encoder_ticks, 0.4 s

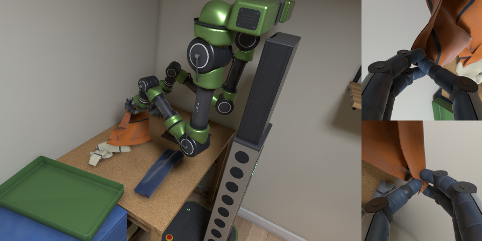R joints -20 -2 123 -9 -107 -2, 539 -92 287, 80 16 -58, 53 29 80, 0, tips 0 -7 146, 12 6 148, -12 7 147. L joints -14 -7 128 -1 -105 1, 518 117 291, 80 -18 -56, -55 13 -83, 0, tips 0 4 145, 12 -5 148, -12 0 145. Torso joints 768. Base. Camera -218 998 939, 37 -77 -52, -86 -50 13
1821,2021,3446,1943,833,2025,0,0,-7,146,12,6,148,-12,7,147,1891,1966,3506,2042,850,2055,0,0,4,145,12,-5,148,-12,0,145,768,0,0,2048

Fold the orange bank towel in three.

1929,2020,3517,2031,848,2052,0,0,19,131,12,-16,136,-12,-13,137,1815,2042,3492,2012,851,2122,0,0,-18,132,12,17,136,-12,12,138,768,0,0,2048
